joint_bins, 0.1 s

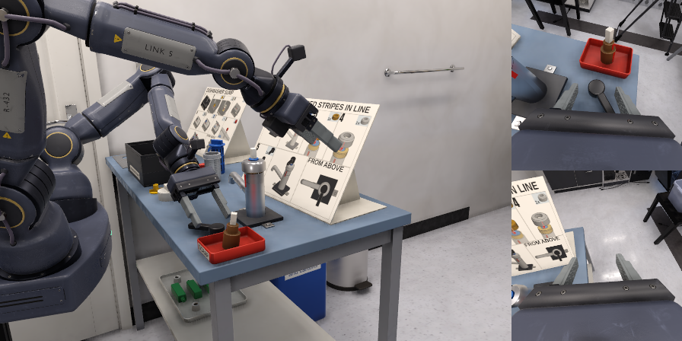R joints 9 15 3 91 -4 24 158, 616 -298 228, 75 13 -65, 17 -99 0, 72. L joints 6 54 47 117 65 -21 61, 422 -128 38, 31 -68 -66, -91 -42 0, 70. Torso joints 461. Base. Camera 321 -995 377, 23 94 -26, 97 -24 -4

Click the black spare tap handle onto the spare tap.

128 128 128 128 128 128 128 166 127 133 127 125 124 126 129 161 128 128 128 128
